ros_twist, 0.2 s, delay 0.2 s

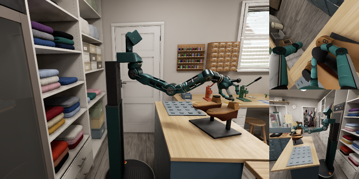R 765 -228 1168, 55 5 -84, -83 -12 -55, 55, tips 0 -47 153, 27 16 153, -26 15 152. Base. Camera 161 -1211 1433, -7 98 -21, 100 7 -2

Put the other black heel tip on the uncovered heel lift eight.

twist: {linear: {x: 0.016, y: -0.026, z: -0.020}, angular: {x: -0.03, y: 0.02, z: 0.03}}
gripper: {position: 0.040}
thumb: {thumb_x: 0.000, thumb_y: 0.000, thumb_z: 0.000}
index: {index_x: 0.000, index_y: 0.000, index_z: 0.000}
middle: {middle_x: 0.000, middle_y: 0.000, middle_z: 0.000}
cmd_vel: {linear: {x: 0.000, y: 0.000}, angular: {z: 0.00}}
